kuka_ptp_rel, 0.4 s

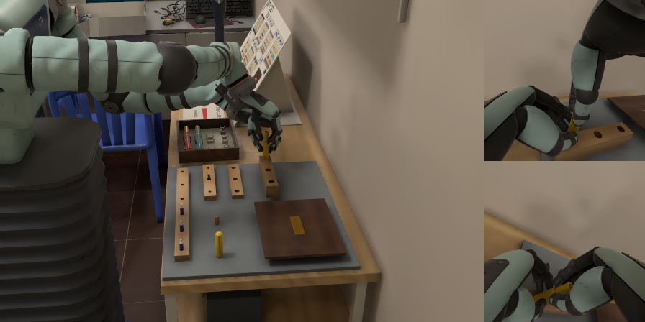R joints 89 11 -86 66 85 -105 143, 552 43 96, 0 0 -100, 86 -52 0, 9, tips 11 28 104, 20 49 105, 5 51 106. L joints 27 14 -13 88 67 -57 47, 552 50 67, 0 -82 -57, -100 1 0, 9, tips 11 -30 103, 20 -53 105, 5 -50 104. Torso joints 286. Base. Camera 392 -1082 661, 8 87 -48, 100 -9 0

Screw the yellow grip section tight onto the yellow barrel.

R: PTP_REL {A1 -4.34, A2 14.41, A3 1.57, A4 14.28, A5 -15.20, A6 36.44, A7 -55.41}
R: GRIP(18.9)
R: SET_thumb({thumb_x 0.7, thumb_y -3.6, thumb_z 0.0})
R: SET_index({index_x -0.2, index_y 5.2, index_z 0.0})
R: SET_middle({middle_x -0.1, middle_y 4.0, middle_z -0.1})
L: PTP_REL {A1 -0.09, A2 0.06, A3 0.04, A4 -0.13, A5 0.24, A6 0.13, A7 -0.30}
L: GRIP(9.9)
